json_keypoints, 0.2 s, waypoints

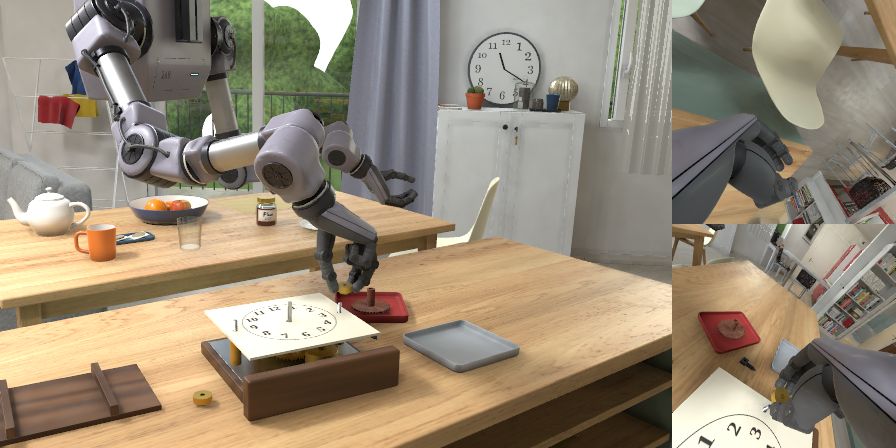R 609 -431 974, 0 -1 -100, 70 71 0, 17, tips 15 30 124, 22 61 125, 5 62 126, -12 42 56, -28 40 51. L 558 307 998, 84 55 4, -3 -2 100, 17, tips 15 -31 124, 22 -62 125, 5 -63 125, -12 -63 121, -32 -64 109. Base. Camera 891 -1374 1301, -29 93 -23, 95 31 2
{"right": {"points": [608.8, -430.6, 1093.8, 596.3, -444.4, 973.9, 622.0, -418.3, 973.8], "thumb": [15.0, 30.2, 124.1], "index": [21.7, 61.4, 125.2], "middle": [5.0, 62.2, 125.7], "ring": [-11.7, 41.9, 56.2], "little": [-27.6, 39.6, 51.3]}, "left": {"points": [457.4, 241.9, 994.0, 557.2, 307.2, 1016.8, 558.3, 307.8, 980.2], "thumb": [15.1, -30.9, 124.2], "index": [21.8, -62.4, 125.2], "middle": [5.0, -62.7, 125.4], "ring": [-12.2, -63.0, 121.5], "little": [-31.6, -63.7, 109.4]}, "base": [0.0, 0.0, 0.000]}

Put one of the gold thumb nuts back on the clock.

{"right": {"points": [604.4, -436.5, 1086.8, 597.2, -444.7, 966.8, 611.1, -427.9, 966.8], "thumb": [16.9, 50.7, 117.0], "index": [20.7, 52.5, 122.2], "middle": [5.0, 50.2, 120.7], "ring": [-11.4, 41.1, 56.7], "little": [-27.2, 39.0, 51.5]}, "left": {"points": [457.3, 242.3, 994.1, 557.0, 307.6, 1016.7, 558.2, 308.3, 980.3], "thumb": [15.1, -30.6, 124.3], "index": [21.4, -62.4, 125.2], "middle": [5.0, -63.5, 125.1], "ring": [-11.9, -62.9, 121.5], "little": [-31.9, -63.1, 108.9]}}
